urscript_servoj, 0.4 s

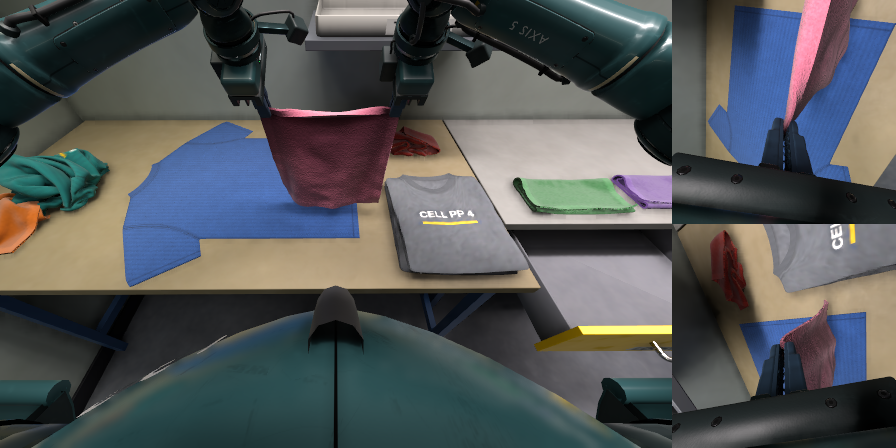R joints 98 29 -78 90 -107 93 -30, 569 -114 1101, 46 -1 -89, -89 0 -46, 4. L joints 97 32 -76 92 73 -93 -32, 568 135 1101, 46 0 -89, -89 0 -46, 4. Torso joints 385. Base. Head 0 50. Camera 106 0 1309, 64 0 -77, 0 -100 0
servoj([1.7059, 0.5024, -1.3572, 1.5792, -1.8690, 1.6238, -0.5284]) # right
rq_move(246) # right
servoj([1.6875, 0.5653, -1.3316, 1.6132, 1.2747, -1.6210, -0.5633]) # left
rq_move(246) # left
set_torso([0.385])
set_base([0.000, 0.000, 0.0000])
set_head([-0.0008, 0.8720])

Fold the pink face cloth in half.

servoj([1.6377, 0.5320, -1.3760, 1.6298, -1.8496, 1.6112, -0.5033]) # right
rq_move(255) # right
servoj([1.6307, 0.5957, -1.3688, 1.6655, 1.2963, -1.6014, -0.5300]) # left
rq_move(255) # left
set_torso([0.386])
set_base([0.000, 0.000, 0.0001])
